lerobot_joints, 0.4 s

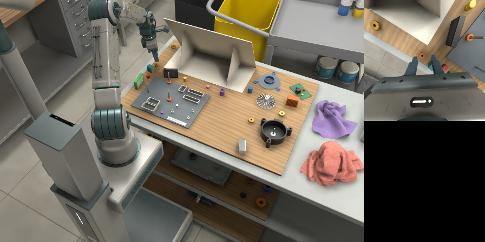R joints -35 47 -20 88 9 45 67, 620 182 80, 9 -13 -99, -79 -61 1, 36. Torso joints 524. Base. Camera -474 -606 1180, 55 33 -77, 48 -88 -3
{"j1.pos": -34.6, "j2.pos": 47.4, "j3.pos": -20.4, "j4.pos": 87.5, "j5.pos": 8.8, "j6.pos": 44.9, "j7.pos": 67.2, "grip.pos": 32, "t1.pos": 524.0, "forward.pos": 0.0, "left.pos": 0.0, "turn_left.pos": 0.0}

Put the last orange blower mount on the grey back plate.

{"j1.pos": -33.9, "j2.pos": 49.8, "j3.pos": -19.0, "j4.pos": 86.7, "j5.pos": 9.1, "j6.pos": 42.5, "j7.pos": 65.5, "grip.pos": 32, "t1.pos": 524.0, "forward.pos": 0.2, "left.pos": 0.0, "turn_left.pos": 0.0}
